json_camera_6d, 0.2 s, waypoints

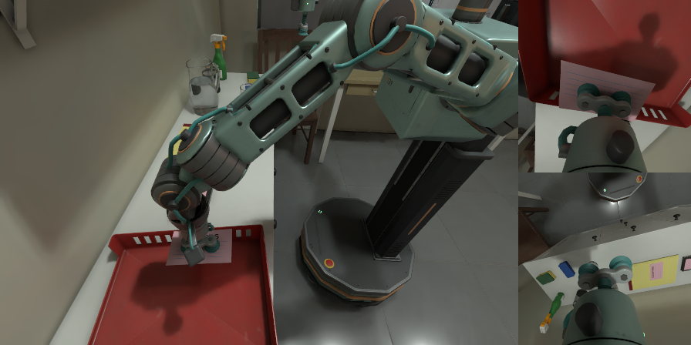R 145 -469 782, -3 72 69, -5 69 -72, 40. L -122 154 489, -1 72 69, -100 3 -5, 0. Camera 545, 3 -72 -69
{"right": {"position": [0.145, -0.469, 0.782], "rotation": [0.998, 0.053, -0.013, -0.047, 0.692, -0.721], "gripper": 0.040}, "left": {"position": [-0.122, 0.154, 0.489], "rotation": [0.052, 0.691, -0.721, -0.999, 0.028, -0.045], "gripper": 0.000}}

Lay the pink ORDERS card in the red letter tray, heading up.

{"right": {"position": [0.144, -0.468, 0.783], "rotation": [0.999, 0.053, -0.014, -0.047, 0.692, -0.720], "gripper": 0.040}, "left": {"position": [-0.138, 0.205, 0.488], "rotation": [0.079, 0.686, -0.723, -0.997, 0.042, -0.068], "gripper": 0.000}}
